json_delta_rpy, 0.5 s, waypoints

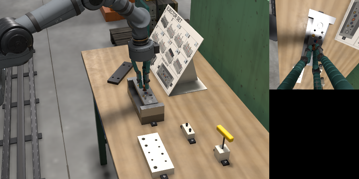R 678 169 112, 6 -2 -100, 53 85 2, 15. Base. Camera 336 -1077 966, 19 80 -56, 97 -25 -2

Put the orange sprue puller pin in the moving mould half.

{"arm": {"position": {"x": 0.3, "y": 0.2, "z": -10.8}, "rotation": {"roll": 0.1, "pitch": 0.0, "yaw": 0.0}, "grip": 0.19}, "base": {"forward": 0.0, "left": 0.1, "turn_left": 0.0}}
